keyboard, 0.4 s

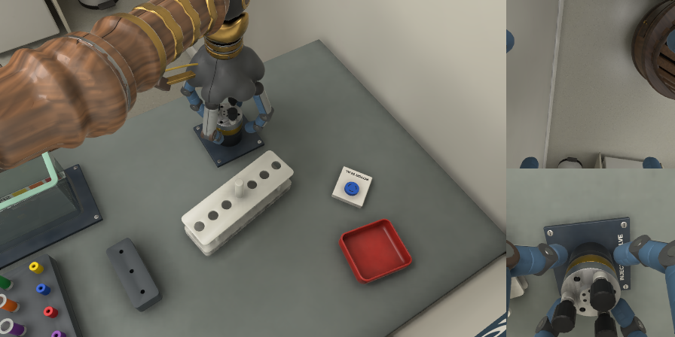R -37 621 476, 0 100 0, 36 1 93, 73, tips 0 -46 179, 46 0 179, 0 46 179, -46 0 179. L -165 578 964, 0 100 0, -6 0 -100, 195, tips 0 110 179, 110 0 179, 0 -110 179, -110 0 179. Base. Camera 688, 2 86 50, 100 -2 0

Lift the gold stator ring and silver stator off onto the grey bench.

R> f1 x14 thumb 0 10 0 index -10 0 0 middle 0 -9 0 ring 10 0 0
